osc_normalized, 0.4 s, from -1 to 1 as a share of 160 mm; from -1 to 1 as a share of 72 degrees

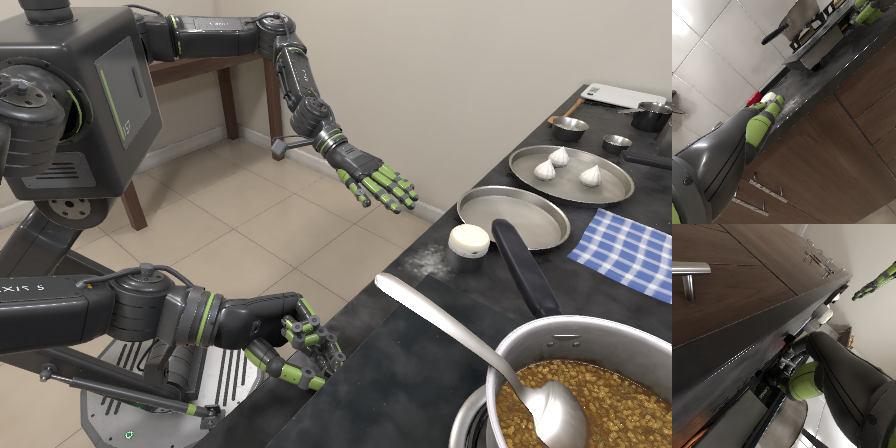R 410 -461 46, 73 -67 -15, 60 73 -32, 3, tips 17 40 122, 23 58 124, 7 57 124, -10 41 56, -22 42 51. L 516 -98 8, 30 -30 -91, -54 73 -42, 28, tips 55 -104 75, 27 -141 101, 5 -153 102, -17 -145 97, -39 -121 88. Camera 394 -712 458, 8 79 -61, 100 -9 1

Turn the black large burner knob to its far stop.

[0.005, 0.000, 0.009, -0.326, 0.277, 0.107, 1.00, 0.000, 0.000, 0.000, 0.000, 0.000, 0.000, 0.000, 0.000, 0.000, 0.002, 0.011, 0.001, 0.000, 0.000, 0.000, 0.001, -0.002, -0.001, 0.000, 0.000, 0.000, 0.41, 0.000, 0.000, 0.000, 0.000, 0.000, 0.000, 0.000, 0.000, 0.000, 0.000, 0.000, 0.000, 0.000, 0.000, 0.000]
